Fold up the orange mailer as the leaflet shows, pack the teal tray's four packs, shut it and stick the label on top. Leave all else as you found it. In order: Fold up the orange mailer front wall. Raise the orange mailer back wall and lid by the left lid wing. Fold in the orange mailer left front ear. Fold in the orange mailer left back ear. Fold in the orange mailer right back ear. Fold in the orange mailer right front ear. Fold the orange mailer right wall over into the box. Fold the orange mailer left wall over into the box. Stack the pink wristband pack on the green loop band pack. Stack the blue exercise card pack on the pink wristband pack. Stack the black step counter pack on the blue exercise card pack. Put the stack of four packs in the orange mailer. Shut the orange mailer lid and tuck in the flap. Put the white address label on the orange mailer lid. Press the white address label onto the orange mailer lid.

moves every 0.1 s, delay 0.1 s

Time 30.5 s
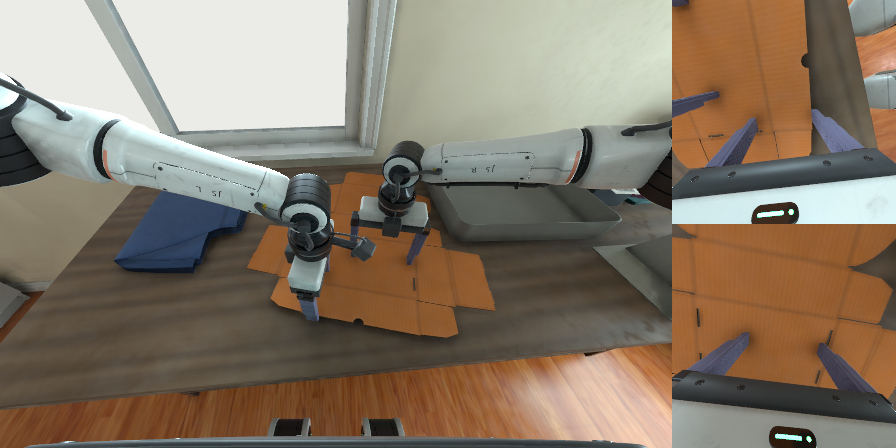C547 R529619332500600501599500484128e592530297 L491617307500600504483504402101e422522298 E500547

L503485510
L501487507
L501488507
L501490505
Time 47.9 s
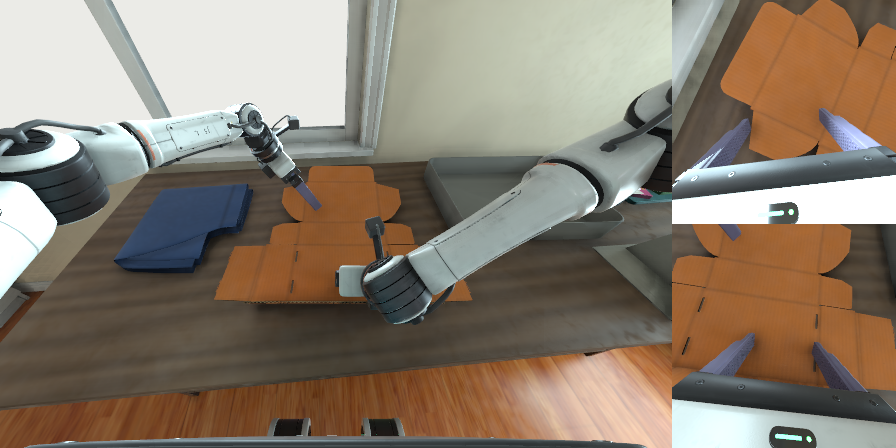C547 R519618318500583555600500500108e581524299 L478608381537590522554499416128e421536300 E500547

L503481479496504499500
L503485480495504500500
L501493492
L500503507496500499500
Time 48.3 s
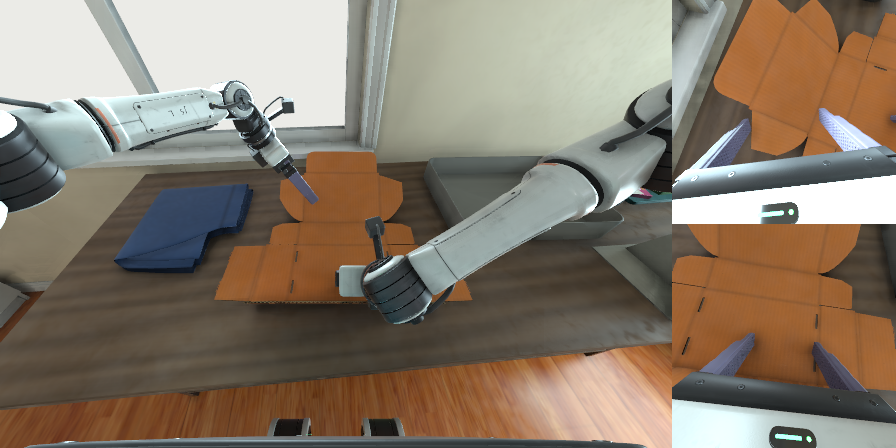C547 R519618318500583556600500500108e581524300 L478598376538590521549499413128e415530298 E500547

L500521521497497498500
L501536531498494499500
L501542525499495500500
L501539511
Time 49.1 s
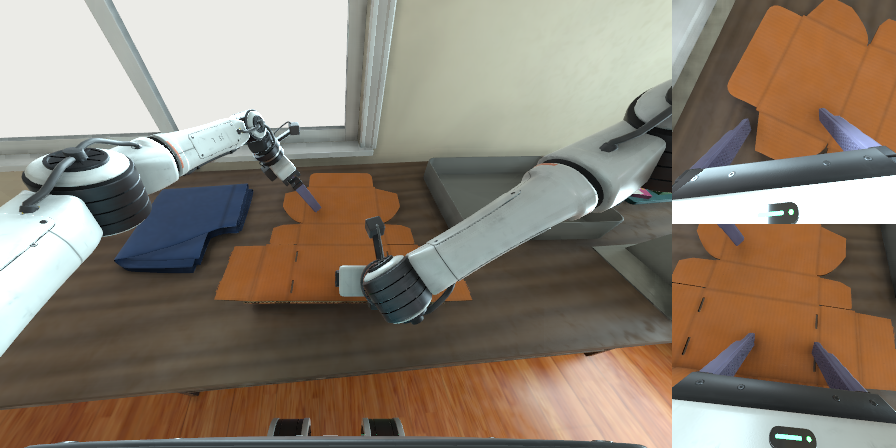C547 R519618318500583556600500500108e581524300 L478616385538590520554496416128e431543302 E500547

hold
hold
hold
L500503502
hold
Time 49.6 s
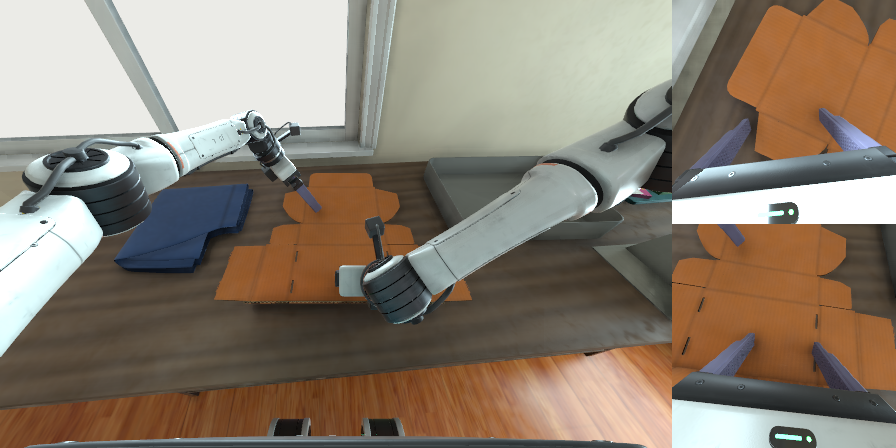C547 R519618318500583556600500500108e581524300 L478616385538591520554496416128e431543302 E500547

hold
hold
L500505498500499500500
L500507495
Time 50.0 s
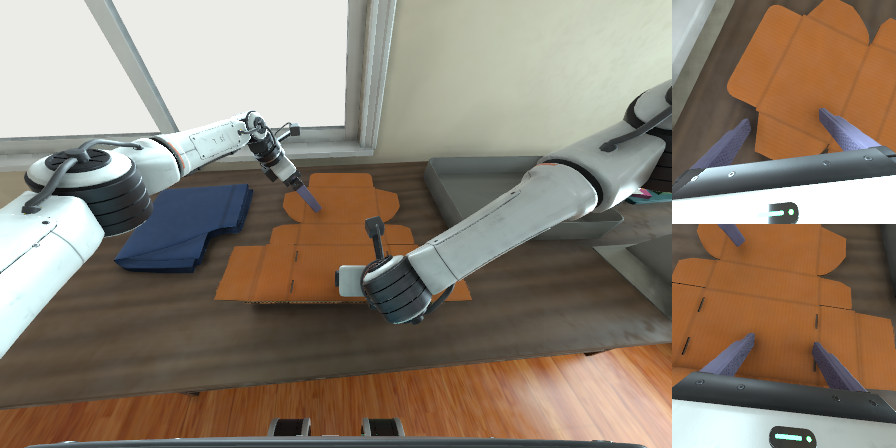C547 R519618318500583556600500500108e581524300 L478616385538590520554496416128e431543302 E500547

L501506493
L503502492
L501492492499502500500
L499482489498505500500
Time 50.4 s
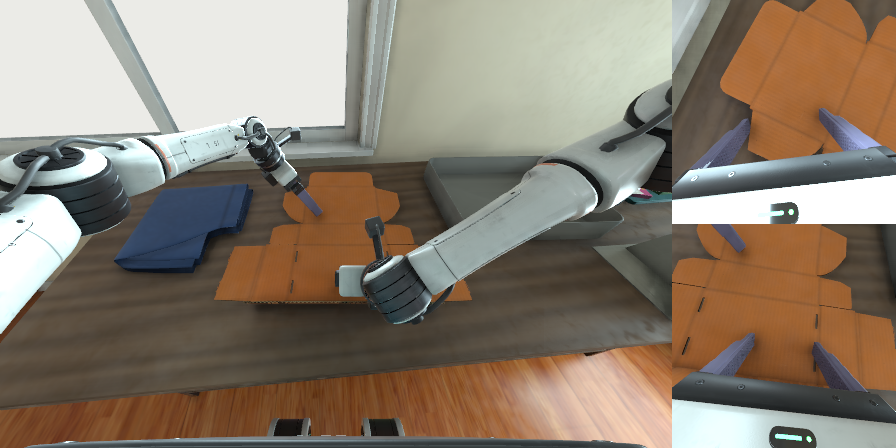C547 R519618318500583556600500500108e581524300 L478616382537590521555497416128e425542300 E500547

Re500509502 L498476484496509503500e496480499
L497474480494512507500
L497475477493514510500
L496476474493515512500
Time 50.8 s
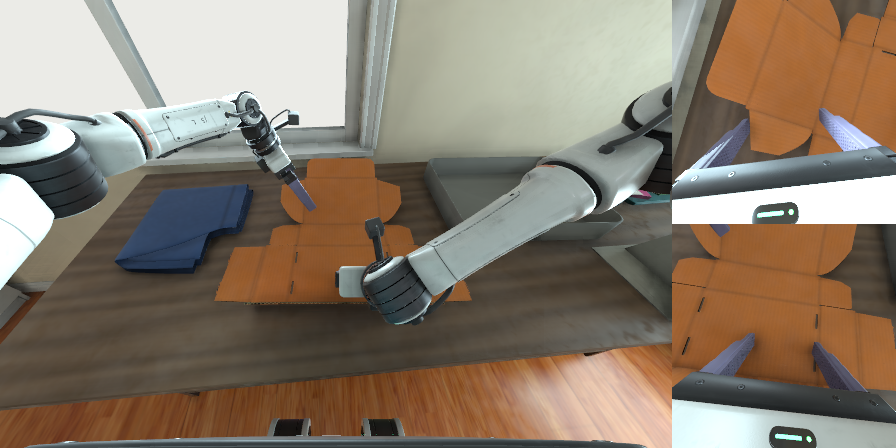C547 R519618318500583555600500501108e581525300 L476605377533593514542498409128e423535300 E500547

L495478471493516511500
L494483470494518509482
L491493472497522507500
L489501477500525505460
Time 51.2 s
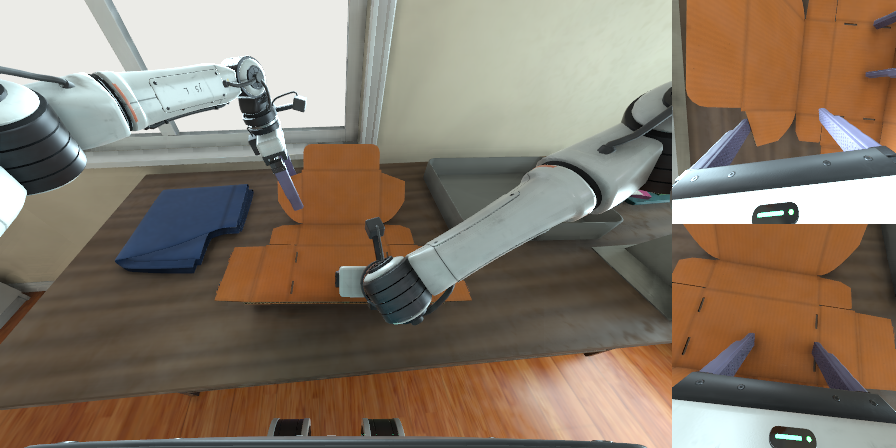C547 R519618318500583556600500501108e581525300 L473595366520598503520499402128e424526300 E500547

L492505486501517502460
L498506495499507500460
L501508499498502500460
L501510501499500500460
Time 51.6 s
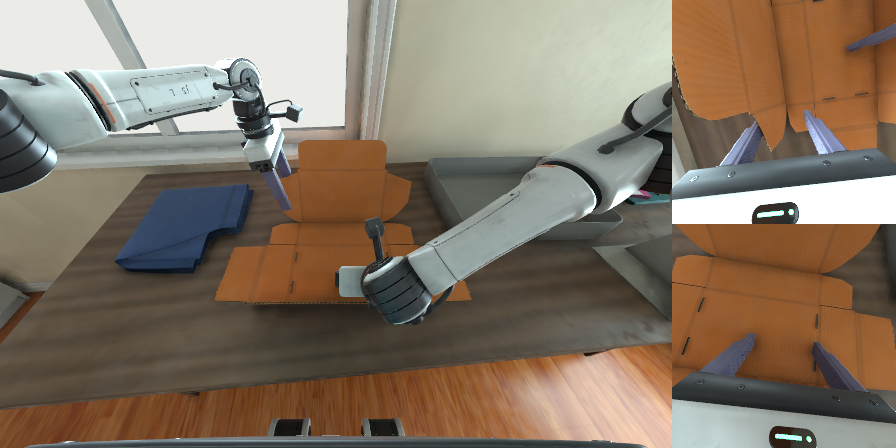C547 R519618318500583556600500501108e581525300 L470596361518598501500501400064e418524298 E500547

L500512501499500500460
L500511501499500500466
L500508501
L500505503
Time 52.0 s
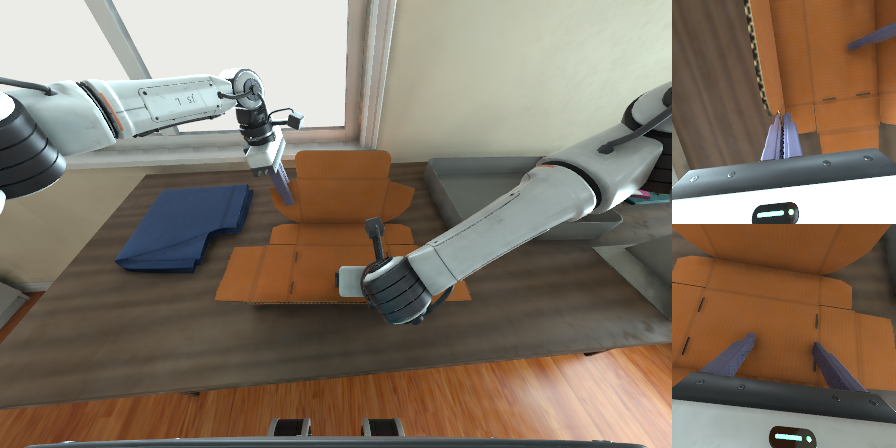C547 R519618318500583556600500501108e581525300 L470600361518598500500500400002e419526298 E500547

hold
hold
hold
L500497503499500500500
L499491503498499500500
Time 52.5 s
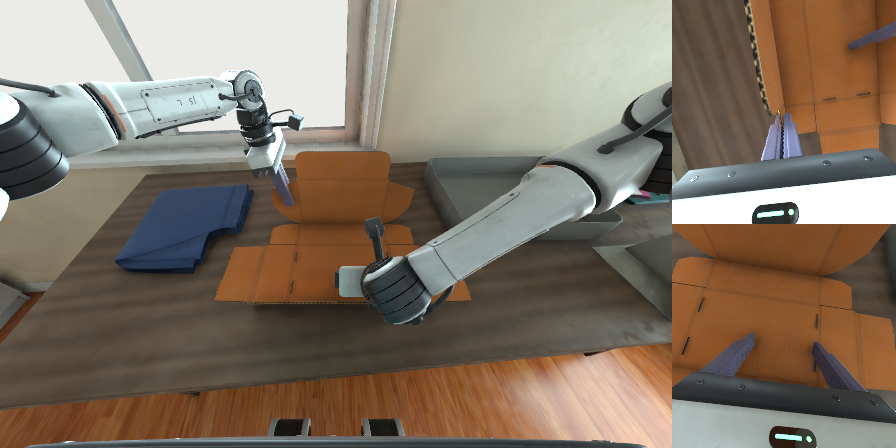C547 R519618318500583556600500501108e581525300 L470600361518598499500499400002e419527299 E500547

L499486501497499500500
L500482499496500500500
L500478494496500500500
L500476489497500500500
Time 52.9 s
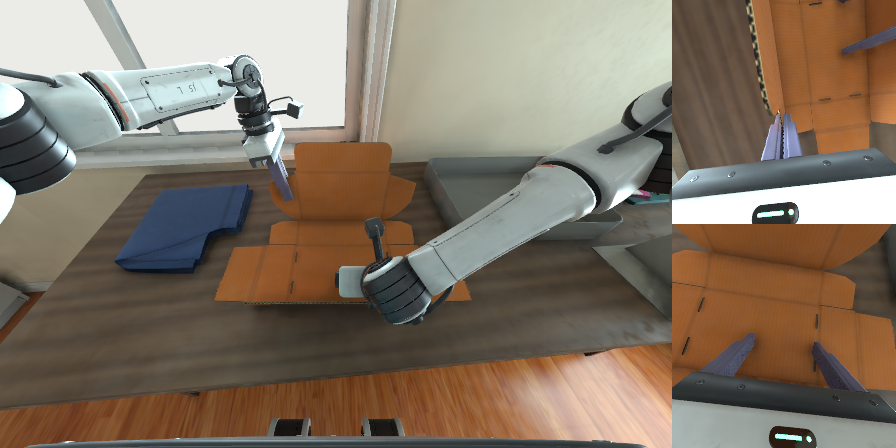C547 R519618318500583556600500501108e581525300 L470594360518598495501494400002e422525299 E500547

L499476483
L499479478500500500500
L499483474502500500500
L499487471504501500500e471483483
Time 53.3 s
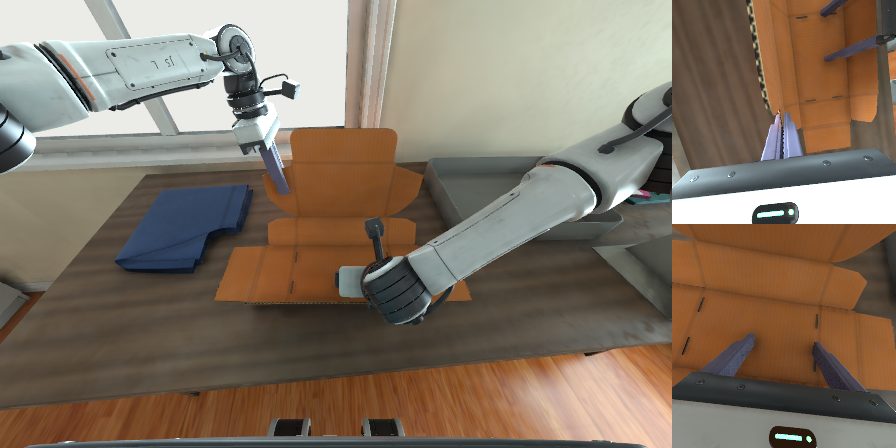C547 R519618318500583555600500501108e581525300 L470585353518598494501494400002e416519296 E500547

L500492468503501500500e473487483
L500497467501500500500e477492485
L500504468499500500500e482496488
L500511469e486499491
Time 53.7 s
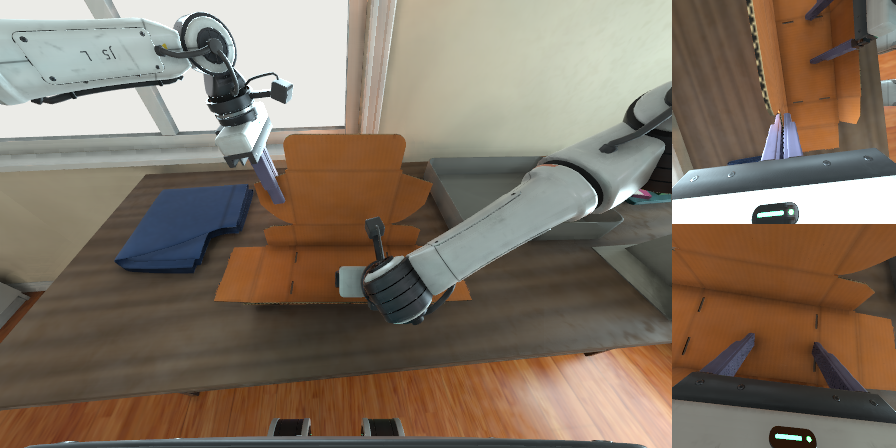C547 R519618318500583555600500501108e581524300 L470581340518598503501502400002e403514288 E500547

L500516472
L500519477
L500519484
L500517490
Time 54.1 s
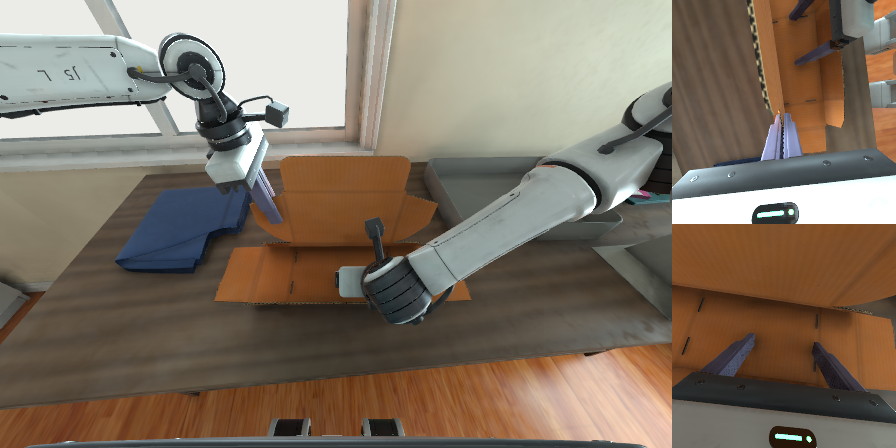C547 R519618318500583556600500501108e581525300 L470585329518598503501503400002e397513284 E500547

L500512496
hold
hold
L500506503
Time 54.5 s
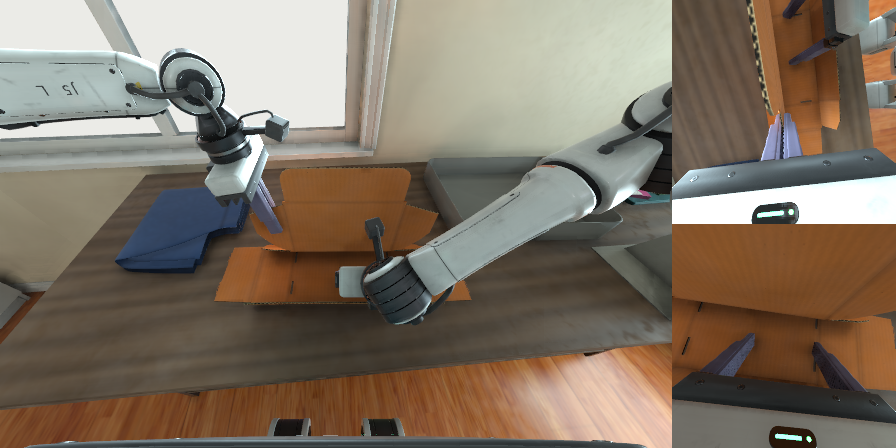C547 R518618318500583556600500501108e581525300 L470587326518598502501502400002e396514284 E500547

L500499512495501500500
L500492523492500500500
L500490533489500500500
L500492538488500500500
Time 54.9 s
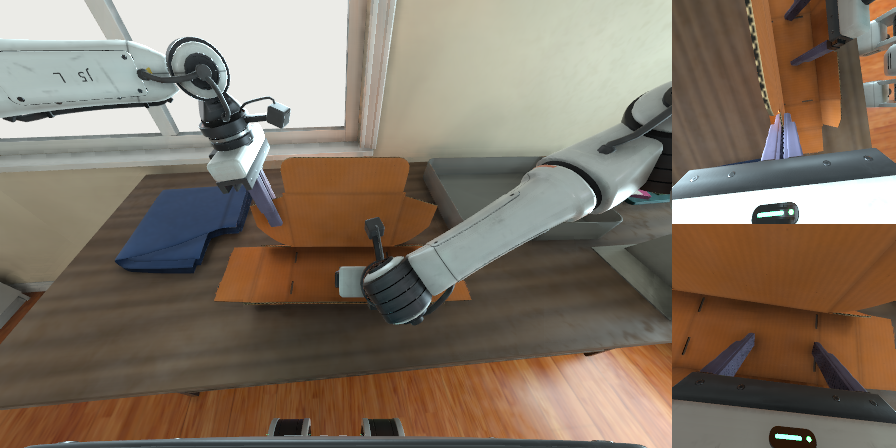C547 R518618318500583556600500501108e581525300 L470584331518598496501496400002e400515287 E500547

L500497536489500500500
L500501531491500501500
L500503528492500501500
L500503518495500500500
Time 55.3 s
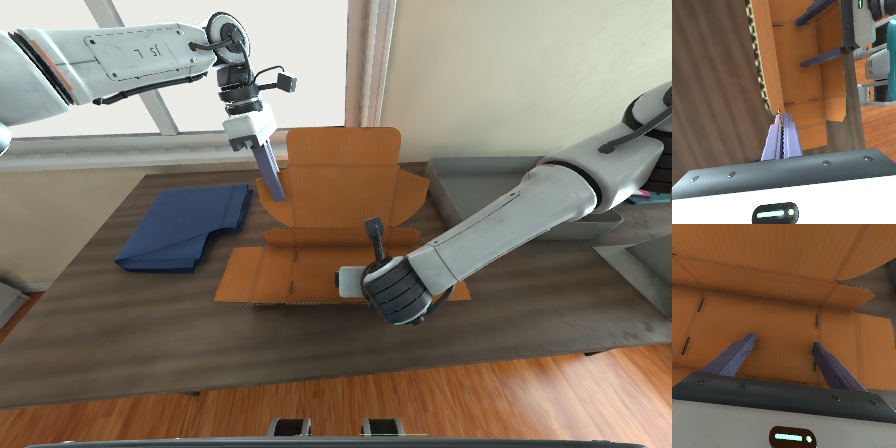C547 R518618318500583556600500501108e581524300 L470581345518596479500479402002e417519296 E500547

L500502508
hold
hold
L500503504498500501540
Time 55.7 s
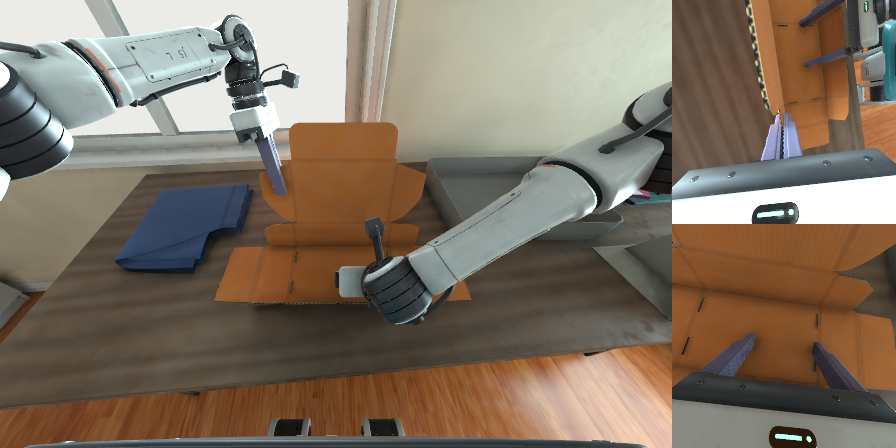C547 R519618318500583556600500501108e581525300 L470582349518595476501475403002e425521299 E500547

L500503506497500501540
L500503505499500500540
L497502503501500500540
L481502503501500501540
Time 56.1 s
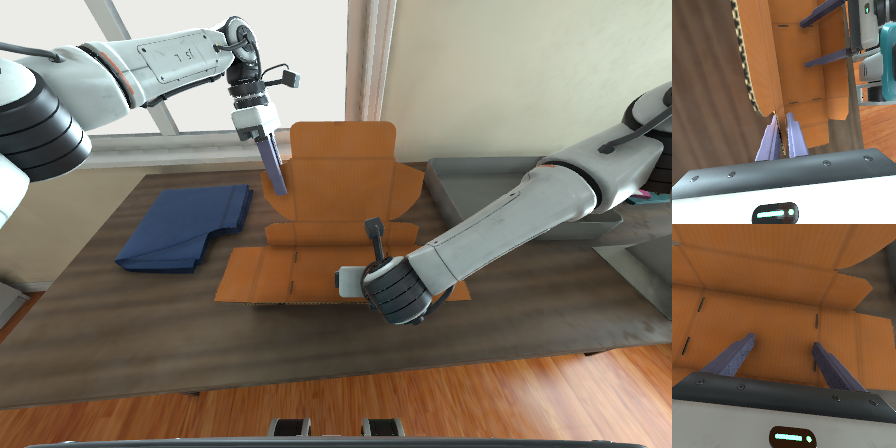C547 R518618318500583556600500501108e581525300 L470582350518595474501473404023e427522300 E500547

L463502502500500501540
L454502501501500500540
L456502500503501500528
L470503496508505503500e464489483
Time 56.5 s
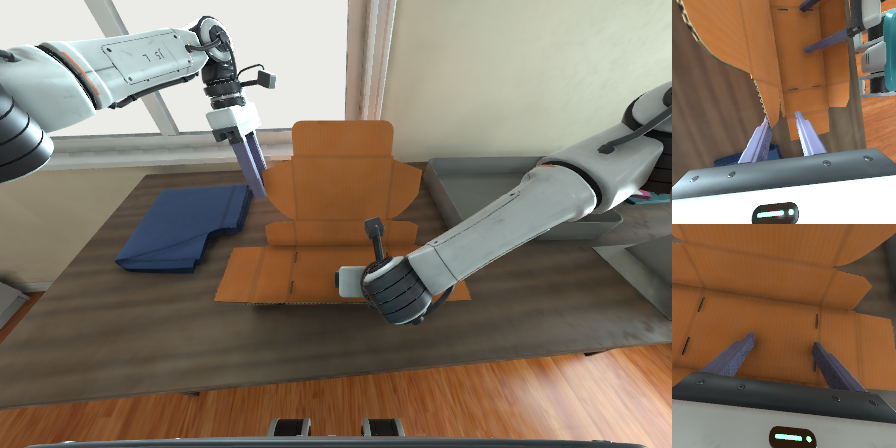C547 R518618318500583556600500501108e581525300 L457582350518595476501475403048e418521297 E500547

L484504492514509505500
L490505490518511506470
L489506488521513507500
L490506483522518507460
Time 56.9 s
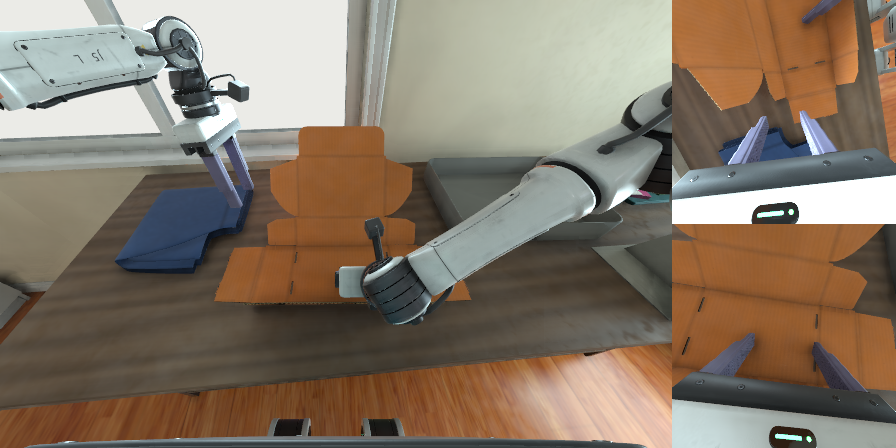C547 R518618318500583556600500501108e581525300 L447584347510599494491495401049e401517288 E500547

L492511467514533503460
L494517451504548501500e463511466
L496522441499554500500e467516467
L498523438498554500500e472519469
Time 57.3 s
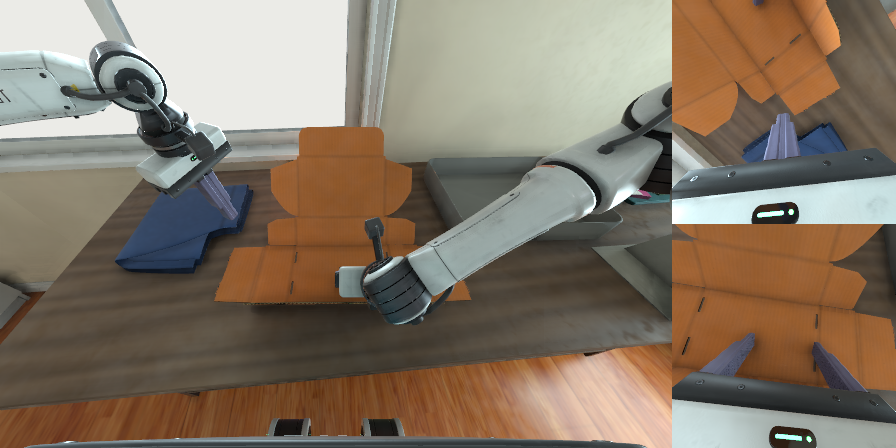C547 R519618318500583556600500501108e581525300 L444588332507599513446515417000e384517273 E500547

L499521447495547499500e482516479
L500517460492538499500e491511490
L501515466491534499500e497506497
L501515465491531499500
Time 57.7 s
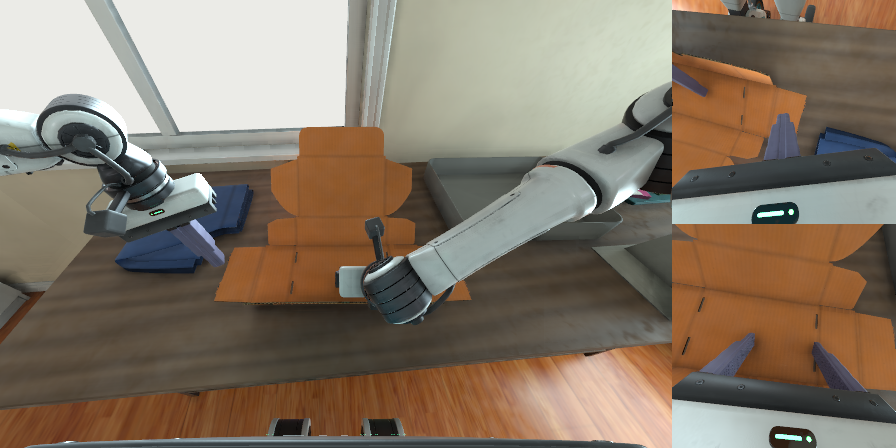C547 R519618318500583556600500501108e581525300 L443596310514599502406514470000e375524263 E500547

L504520457491519499500
L509525449491506499500
L521525456492500500500
L531522472493500500500
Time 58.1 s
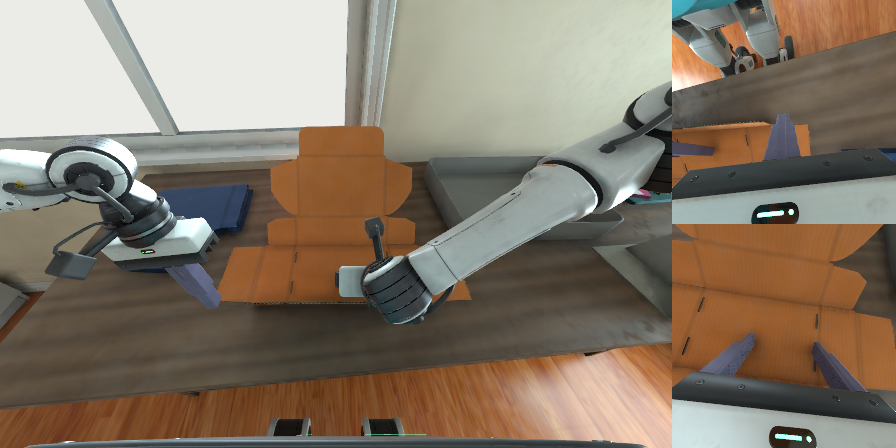C547 R518618318500583556600500501108e581524300 L445604291514598486401514497000e373528261 E500547

L538517491e524498536
L537513506e528497537
L527509521e524500529
L514507532e519502520
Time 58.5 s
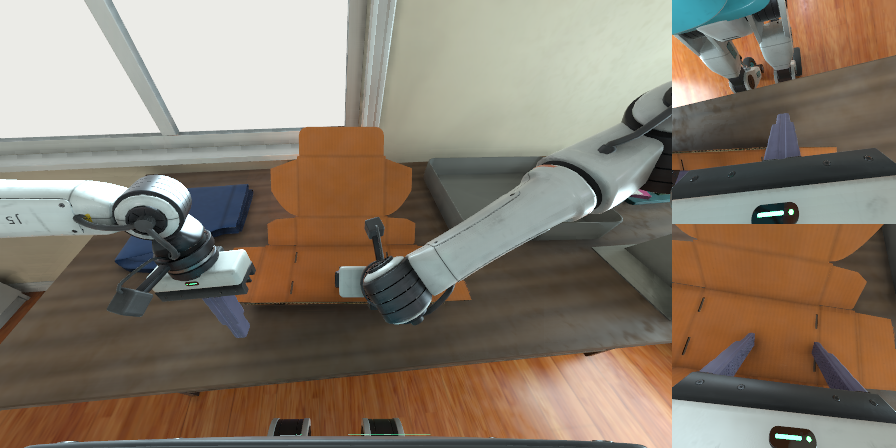C547 R518618318500583556600500501108e581525300 L460612284514597480401513497000e382528274 E500547

L502506538502499500500
L495507540504499499500
L496511539505500497500
L500513537506499495500
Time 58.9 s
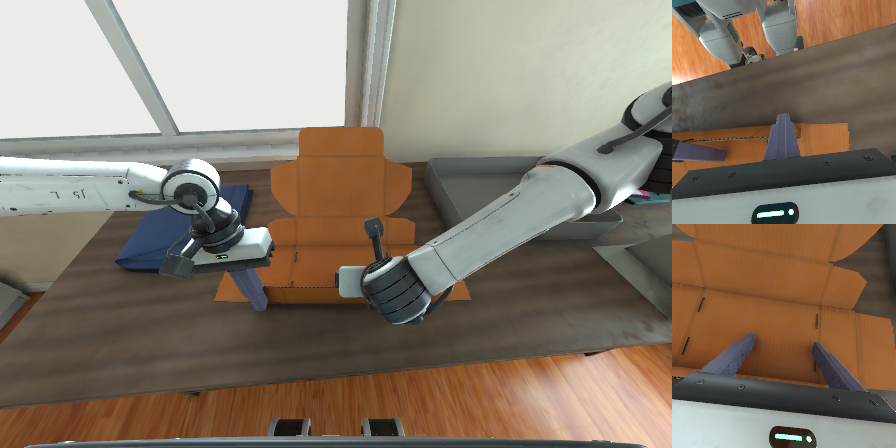C547 R518618319500583556600500501108e581525300 L463613299515597483401515497000e387529280 E500547

L509515533508498493500
L517516531510498492500
L528511522509499491500e506506506
L533503513507499491500
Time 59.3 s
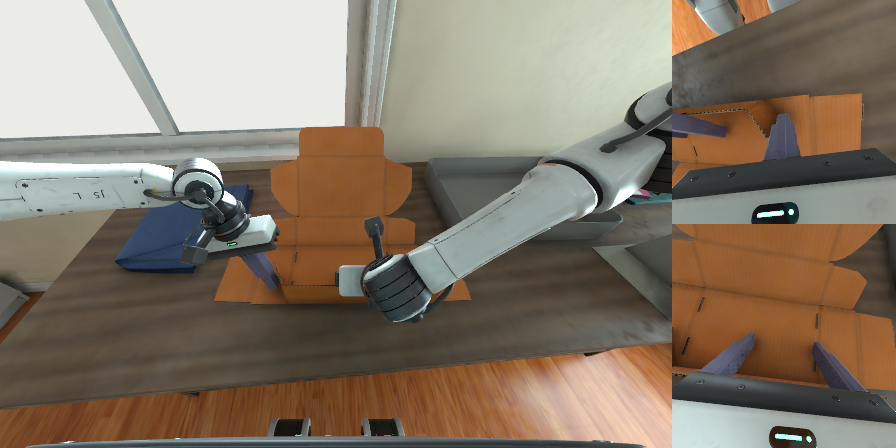C547 R519618318500584555600500501108e582524300 L468617312525597494403525498000e388533281 E500547

L534501501504499491500
L533502491501500492500
L528501484
L521501482
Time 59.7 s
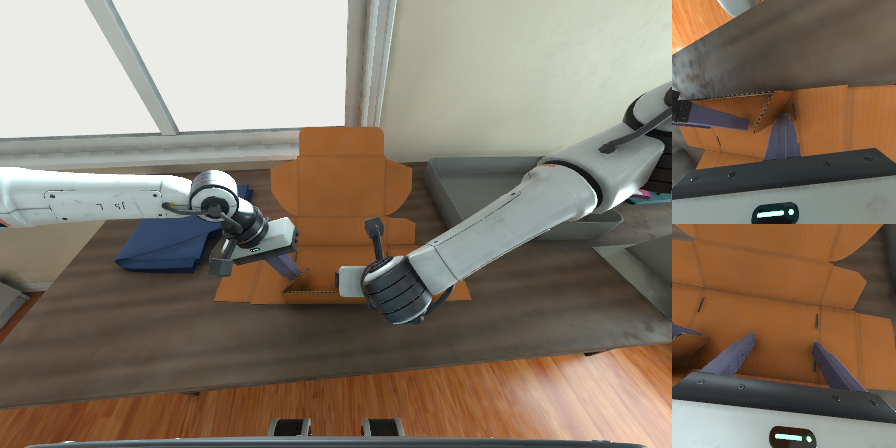C547 R519618318500583556600500501108e581524300 L482618313536593501407536499000e391535284 E500547

L511501488
L502501498
L490500512
L481499522
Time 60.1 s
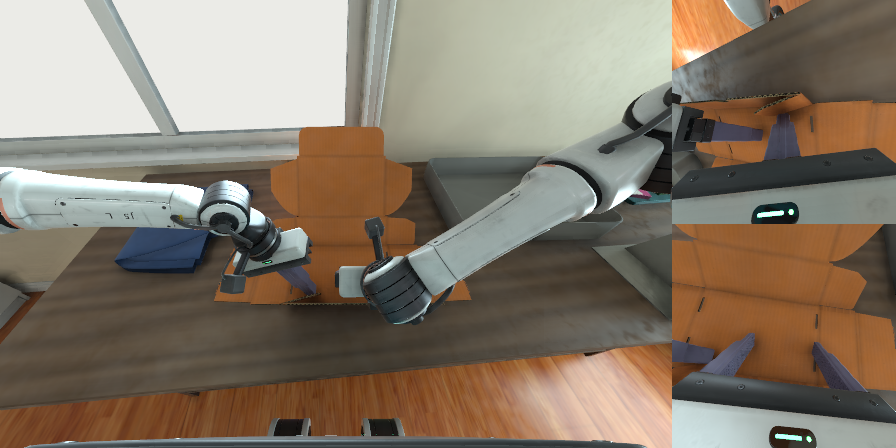C547 R518618318500583556600500501108e581525300 L487618308537593501407537500000e393535286 E500547

L480496520499500502500
L481492513500500504500e496490496
L472484508504500506500e488484488
L460478508507499508500e480482479
